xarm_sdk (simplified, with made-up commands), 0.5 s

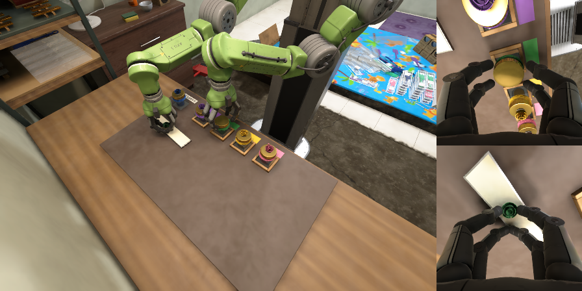R 591 -219 37, 0 0 -100, -78 62 0, 20, tips 19 -17 146, 18 19 147, -18 5 145, -18 -6 145. L 454 -49 83, -1 0 -100, -96 30 1, 50, tips 19 33 146, 18 -32 146, -18 -33 146, -18 33 147. Base. Camera 816 276 606, -42 -40 -81, -66 75 -3
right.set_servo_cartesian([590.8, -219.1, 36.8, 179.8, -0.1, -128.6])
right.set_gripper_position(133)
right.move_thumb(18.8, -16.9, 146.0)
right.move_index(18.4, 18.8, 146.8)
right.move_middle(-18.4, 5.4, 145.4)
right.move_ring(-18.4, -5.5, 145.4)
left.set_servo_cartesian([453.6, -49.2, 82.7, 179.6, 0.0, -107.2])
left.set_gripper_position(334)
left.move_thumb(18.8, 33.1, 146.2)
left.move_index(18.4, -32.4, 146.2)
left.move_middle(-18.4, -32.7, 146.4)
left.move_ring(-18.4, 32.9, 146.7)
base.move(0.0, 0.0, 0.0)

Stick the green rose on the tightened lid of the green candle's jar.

right.set_servo_cartesian([590.8, -219.0, 36.8, 179.8, -0.1, -128.6])
right.set_gripper_position(34)
right.move_thumb(18.8, -5.5, 141.4)
right.move_index(18.4, 2.1, 141.2)
right.move_middle(-18.4, -8.0, 138.8)
right.move_ring(-18.4, 7.9, 138.6)
left.set_servo_cartesian([453.8, -49.6, 81.2, 179.6, 0.0, -107.2])
left.set_gripper_position(239)
left.move_thumb(18.8, 24.7, 146.2)
left.move_index(18.4, -27.3, 146.2)
left.move_middle(-18.4, -25.9, 146.5)
left.move_ring(-18.4, 22.9, 146.7)
base.move(-0.1, 0.0, 0.0)
